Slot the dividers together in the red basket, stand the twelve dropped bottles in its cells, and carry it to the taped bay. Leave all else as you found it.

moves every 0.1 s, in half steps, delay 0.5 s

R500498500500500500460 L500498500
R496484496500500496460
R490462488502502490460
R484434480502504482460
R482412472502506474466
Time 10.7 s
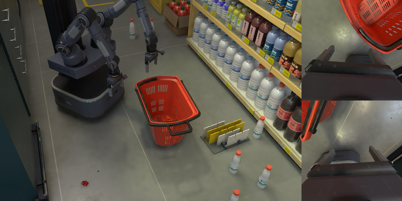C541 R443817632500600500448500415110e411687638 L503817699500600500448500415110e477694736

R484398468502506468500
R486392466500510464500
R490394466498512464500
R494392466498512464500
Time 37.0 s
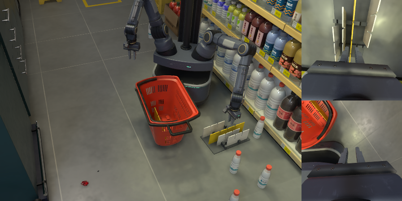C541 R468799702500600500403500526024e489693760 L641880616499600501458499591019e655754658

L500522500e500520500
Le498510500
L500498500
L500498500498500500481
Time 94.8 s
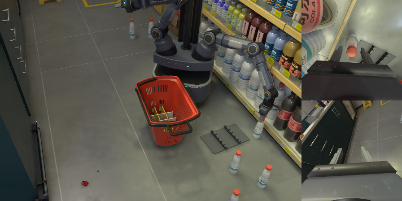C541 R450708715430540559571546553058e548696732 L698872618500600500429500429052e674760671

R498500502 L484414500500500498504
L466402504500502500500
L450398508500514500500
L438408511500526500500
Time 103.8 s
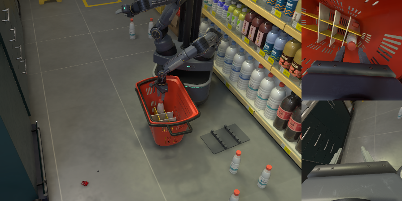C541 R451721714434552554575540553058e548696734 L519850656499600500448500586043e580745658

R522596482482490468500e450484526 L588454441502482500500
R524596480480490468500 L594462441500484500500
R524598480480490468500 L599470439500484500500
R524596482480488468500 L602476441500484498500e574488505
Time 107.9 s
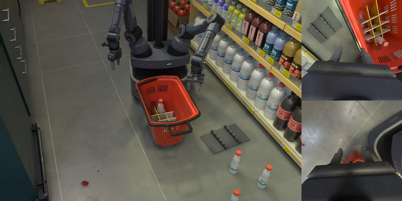C541 R439800675499600500541500591058e453689732 L573817635499600500403499525059e605723697

B504423571
B504422572
B503421573
B503421573
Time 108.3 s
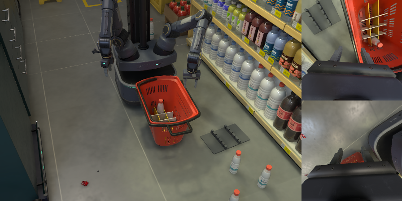C541 R427800657499600500523500597058e431689715 L567817643499600500400499506059e587723710

B503423570
B504424570
B503427567
R500498502 B503427567
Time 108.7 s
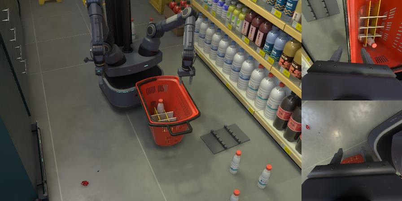C541 R420800635499600500502500600058e411689693 L559817650499600500401499485059e565723720

B502429564
B503433561
B502438558
B502439557
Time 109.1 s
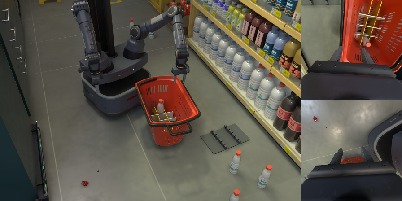C541 R416800612499600500482500598058e396689667 L549817655500600500406500465059e541723725

B501443553
B501447548
B501453543
B501457540
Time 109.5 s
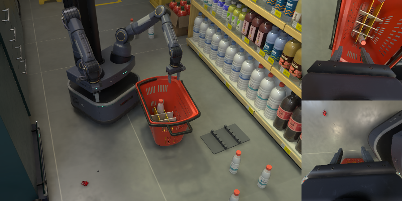C541 R417800592500600500464500593058e387689642 L540817658500600500414500449059e519723725

B501461536
B500467530
B500472526
B500477521
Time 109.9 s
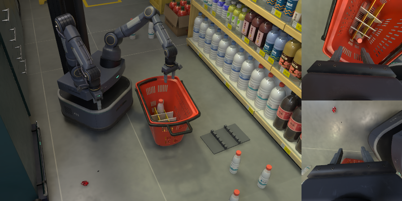C541 R421800575500600500450500587058e384689620 L532817660500600500423500436059e501723723

B500482516
B500488511
B500493507
hold
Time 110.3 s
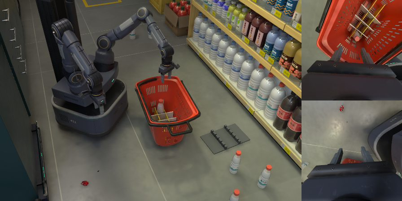C541 R425800564500600500441500581058e383689605 L527817660500600500430500428059e489723719

hold
hold
B501498500
B504494500
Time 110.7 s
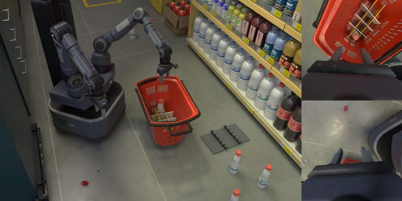C541 R428800559500600500437500578058e384689598 L524817660500600500434500425059e484723717

B509488499
B513482498
B518475498
B522469498
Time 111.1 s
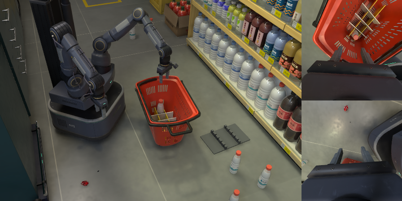C541 R428800559500600499437500578058e384689597 L524817660500600500434500425059e483723717

B526463497
B530457496
B533453496
B536449496
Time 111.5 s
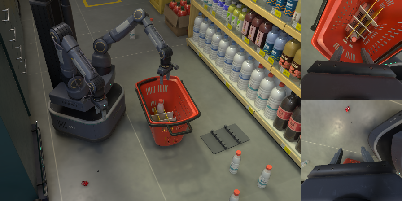C541 R429800553500600499437500578058e385689592 L526817655500600499434499425059e485723712

B537447495
B540442495
B542440495
B543439495
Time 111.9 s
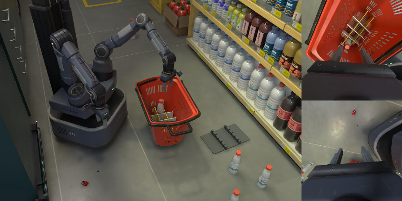C541 R433800535500600499438500578058e389689574 L530817636500600499434499425059e490723693

B543440494
B544438494
B544438494
B541441495
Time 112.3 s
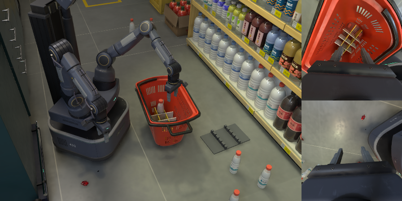C541 R437800509500600499439500579058e394689548 L536817608500600500433499426059e497723666

B539443495
B538445496
B537449496
B534453496
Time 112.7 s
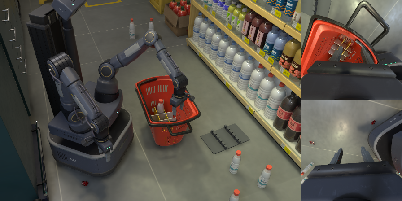C541 R443800478500600499440500580058e400689518 L543817575500600500431500427059e504723634

B529459496
B526462497
B522469497
B518474498
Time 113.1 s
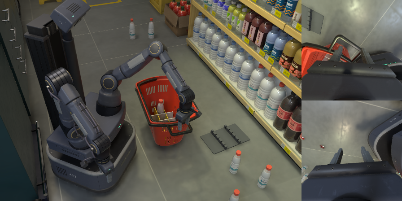C541 R447800448500600500441500581058e405689489 L548817545500600500430500428059e511723604

B513482498
B509488499
B505494499
B504497503
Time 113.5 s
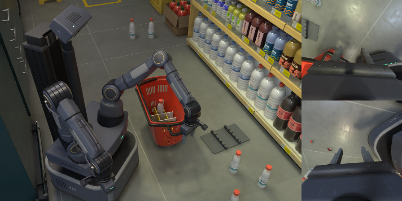C541 R450800427500600500442500581058e408689468 L553817522500600500430500429059e516723581

B508495508
B516491515
B525487522
B534484529
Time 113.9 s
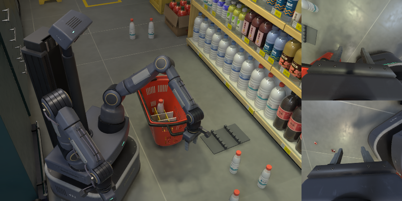C541 R451800416500600500442500582058e410689458 L555817511500600500429500429059e518723570

B540481535
B546478541
B551475545
B557473550
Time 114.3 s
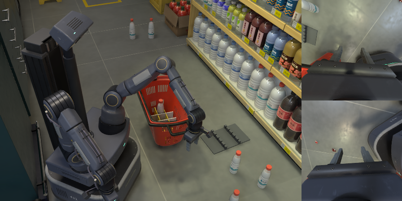C541 R456800414500600499441500581058e414689454 L557817510500600500431500428059e519723569

B561471553
B564470555
B568468559
B568469560
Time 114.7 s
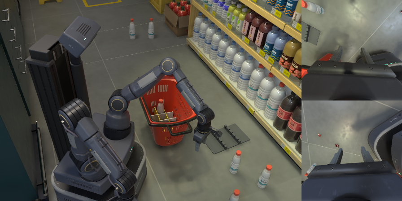C541 R478800405500600499433500574058e432689441 L569817511500600500438500422059e526723566

B566469558
B567469558
B564471556
B560472553
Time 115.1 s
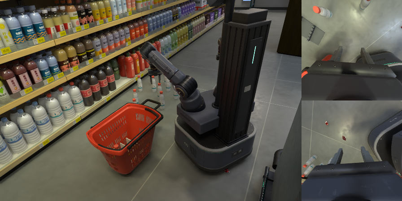C532 R633683659501600500497500400058e641572601 L493700645500600500599500514059e487606575

B557473551
B553475546
B547478541
B541480537
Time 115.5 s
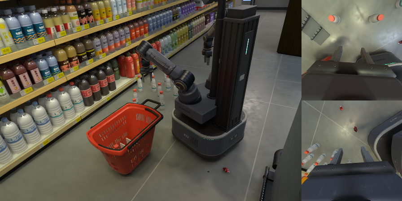C532 R613683690501600500512500401058e628572639 L478700656500600500596500529059e481606587

B533483530
B526486523
B519491516
B510495509
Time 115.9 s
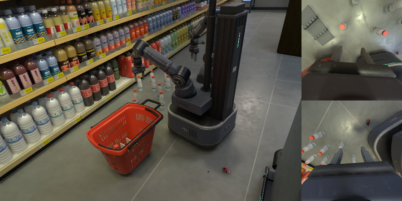C532 R587683721501600500528500404058e613572668 L459700664500600500590500544059e475606596

hold
hold
hold
hold
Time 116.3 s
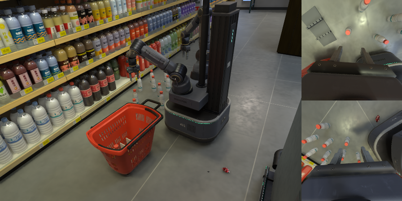C532 R570683736501600500537500407058e601572686 L448700668500600500585500552059e470606601

L491526498
L482556497
L478588496
L480600497
